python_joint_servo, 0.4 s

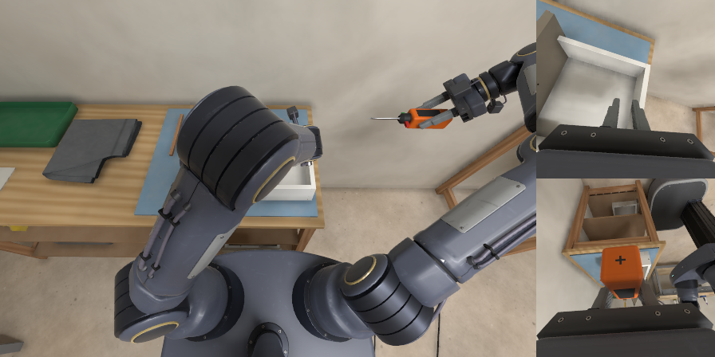R joints 44 43 24 46 5 104 66, 506 -428 280, 0 69 -72, -100 0 0, 42. L joints -66 56 -31 100 139 -19 -87, 495 -95 163, 59 -4 -80, 15 -98 16, 21. Torso joints 569. Base. Head 0 60. Camera 40 -3 746, 50 0 -87, 0 -100 0
right.servo_j([0.774, 0.758, 0.420, 0.795, 0.092, 1.809, 1.153])
right.gripper.move(0.042)
left.servo_j([-1.149, 0.970, -0.544, 1.753, 2.425, -0.327, -1.519])
left.gripper.move(0.021)
torso.move(0.569)
base.move(0.000, 0.000, 0.000)
head.move(0.002, 1.045)

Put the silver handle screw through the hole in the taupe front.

right.servo_j([0.774, 0.757, 0.420, 0.793, 0.093, 1.812, 1.153])
right.gripper.move(0.032)
left.servo_j([-0.812, 0.749, -0.285, 1.834, 2.478, -0.389, -1.585])
